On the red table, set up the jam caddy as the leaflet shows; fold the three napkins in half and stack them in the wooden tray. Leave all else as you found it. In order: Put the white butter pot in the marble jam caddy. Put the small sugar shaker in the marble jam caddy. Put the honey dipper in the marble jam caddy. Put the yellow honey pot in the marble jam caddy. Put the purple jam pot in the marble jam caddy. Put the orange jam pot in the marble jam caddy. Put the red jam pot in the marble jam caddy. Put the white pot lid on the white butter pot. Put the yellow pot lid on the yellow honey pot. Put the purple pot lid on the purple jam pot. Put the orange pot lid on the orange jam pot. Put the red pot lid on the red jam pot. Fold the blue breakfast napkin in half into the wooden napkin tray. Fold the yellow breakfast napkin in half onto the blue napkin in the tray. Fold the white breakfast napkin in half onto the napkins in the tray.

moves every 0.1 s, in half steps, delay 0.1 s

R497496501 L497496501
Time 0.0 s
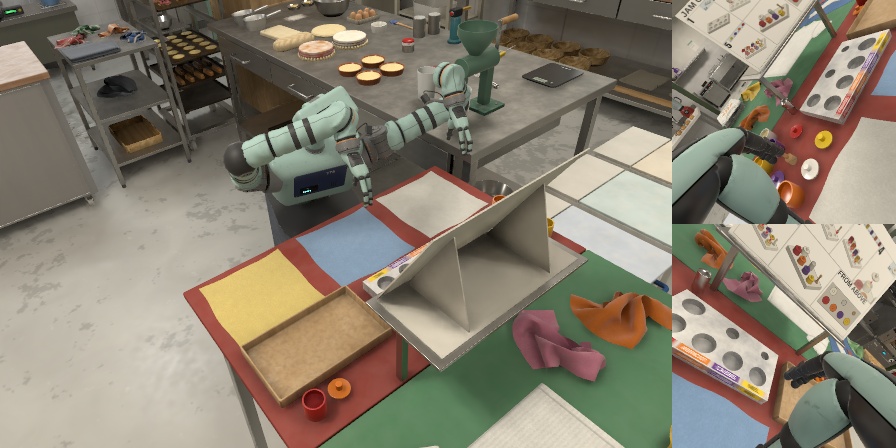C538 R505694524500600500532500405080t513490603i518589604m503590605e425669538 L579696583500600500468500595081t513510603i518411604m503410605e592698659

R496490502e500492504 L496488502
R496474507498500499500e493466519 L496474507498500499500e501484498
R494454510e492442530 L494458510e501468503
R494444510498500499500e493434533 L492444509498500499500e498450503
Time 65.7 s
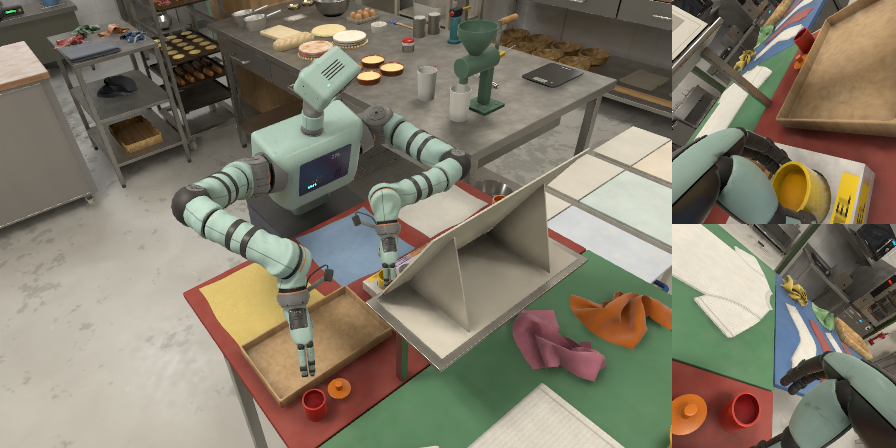C538 R471710407500600500511500401065t513501605i518579605m504579605e408660476 L518734484500600500489500599043t512492604i520436606m505436605e572696557

hold
L501500503t501486499i499507499m500507498
Lt500495500i500502500m500502500
Lt500501500i500499500m500499500
Lt500501500i500498500m500498500
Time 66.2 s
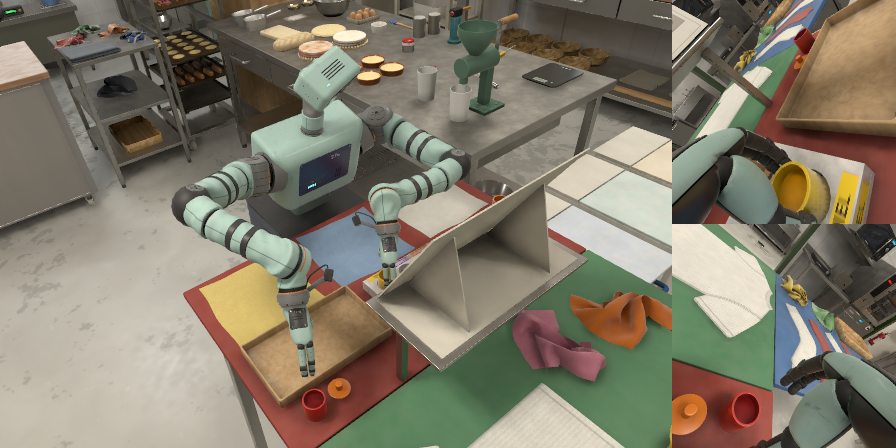C538 R471710407500600500511500401065t513501605i518579605m504579605e408660476 L518734484500600499489500599045t512493605i520436606m505436605e572696557

Lt500501500i500498500m500498500
Lt500501500i500498500m500498500
Lt500504500i500493500m500493500
Lt501509500i500488500m500489500
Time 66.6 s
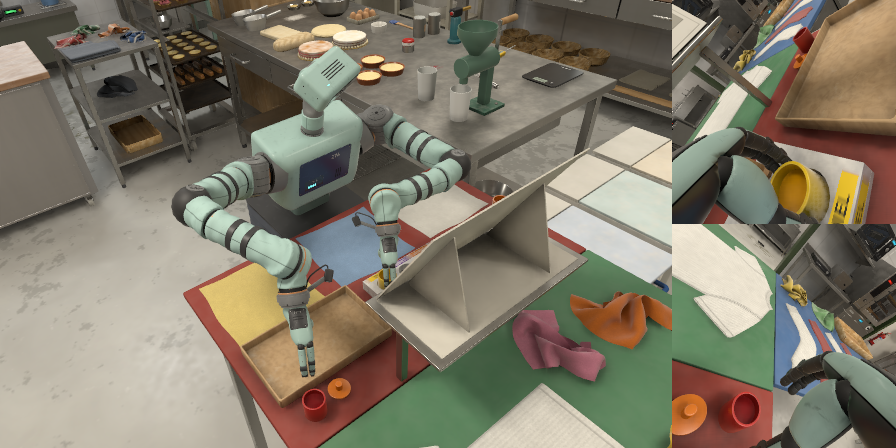C538 R471710407500600500511500401065t513501605i518579605m504579605e408660476 L518734484500600500489500599050t512495605i520433606m505433605e572696557

Lt501506500
Lt500501500
Lm500498500
Lt500498500
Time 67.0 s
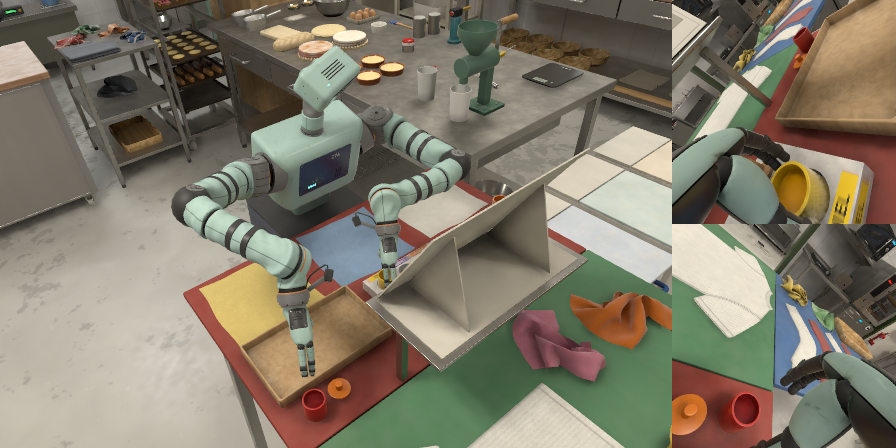C538 R471710407500600500511500401065t513501605i518579605m504579605e408660476 L518734484500600500489500599065t513499605i520422606m505423605e572696557

hold
Lt500499500
hold
L499494502
L499482502
L500464504
L505446507
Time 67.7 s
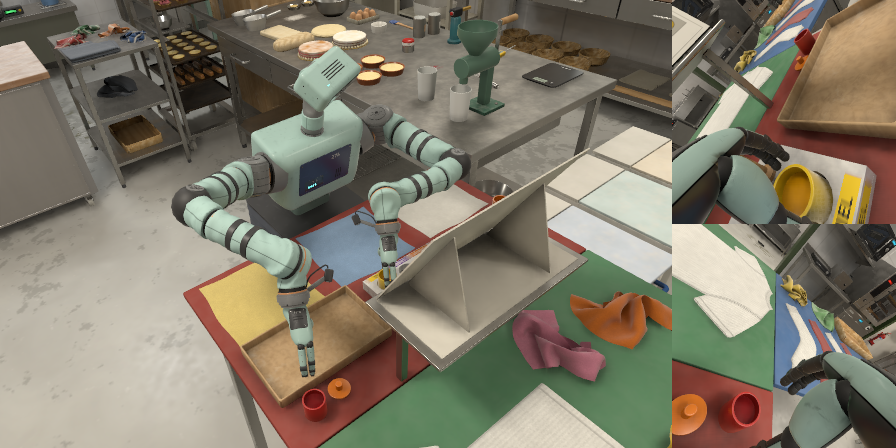C538 R471710407500600500511500401065t513501605i518579605m504579605e408660476 L518730484500600500489500599065t513499605i520422606m505423605e572694556

L511440513500498500500
L534454533500494500500
L558472552500490500500
L569484561500486500500
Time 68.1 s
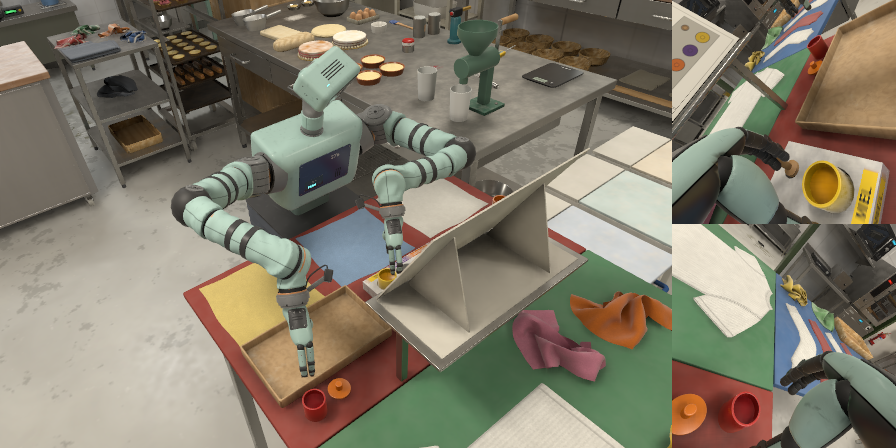C538 R471711407500600500511500401065t513501605i518579605m504579605e408660476 L525721490500600499485501599065t513499605i520422606m505423605e578687562

L569490561500486500500
L573492558503486499500
L577494554503486499500
L580496549502486501500
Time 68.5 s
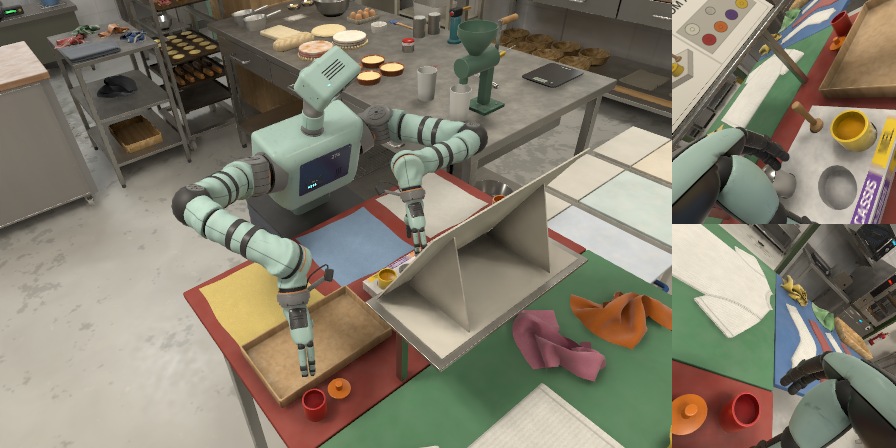C538 R471710407500600500511500401065t513501605i518579605m504579605e408660476 L542720502500600499475501597065t513499605i520422606m505423605e589685578

L581498547502486501500
L583498544501488498500e526508571
L583498541501488498500
L583498541500486500500
